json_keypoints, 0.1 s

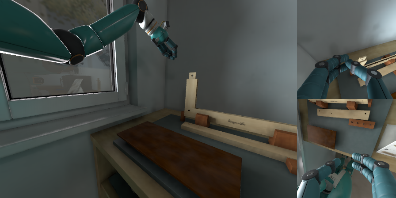R 450 -210 336, -6 37 -93, 12 -92 -37, 25, tips 0 -22 145, 12 21 147, -12 20 147. L 683 275 362, 73 -33 -60, -44 -89 -4, 0, tips 0 6 145, 12 -3 146, -12 -3 146. Base. Head 37 10. Camera 182 56 235, 79 59 -18, 60 -80 0
{"right": {"points": [457.1, -253.9, 447.9, 447.6, -189.0, 344.9, 453.1, -230.8, 328.1], "thumb": [0.0, -21.9, 145.4], "index": [11.5, 20.8, 146.6], "middle": [-11.5, 20.4, 146.5]}, "left": {"points": [595.9, 314.5, 434.1, 678.6, 265.6, 361.5, 687.5, 283.5, 362.3], "thumb": [0.0, 5.8, 144.7], "index": [11.5, -2.8, 146.2], "middle": [-11.5, -2.7, 146.1]}, "base": [0.0, 0.0, 0.000], "head": [0.647, 0.180]}

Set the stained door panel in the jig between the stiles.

{"right": {"points": [457.4, -254.5, 447.7, 447.9, -189.4, 344.8, 453.5, -231.3, 327.8], "thumb": [0.0, -22.2, 145.5], "index": [11.5, 21.1, 146.7], "middle": [-11.5, 20.7, 146.6]}, "left": {"points": [607.4, 287.3, 434.1, 688.2, 235.5, 361.5, 697.8, 253.1, 362.3], "thumb": [0.0, 5.8, 143.8], "index": [11.5, -2.3, 145.5], "middle": [-11.5, -2.4, 145.5]}, "base": [-1.4, 6.0, 0.029]}
